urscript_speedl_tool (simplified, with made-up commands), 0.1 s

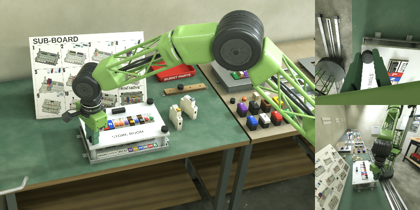R -157 1075 1179, 0 100 1, -63 -1 77, 22. Base. Camera 1165, 3 61 79, 100 -5 0

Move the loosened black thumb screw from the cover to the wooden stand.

speedl(in_tool([-0.093, 0.035, -0.166, 0.00, 0.00, 0.32]), a=5)
rq_move(231)
set_base([0.000, 0.000, 0.00])
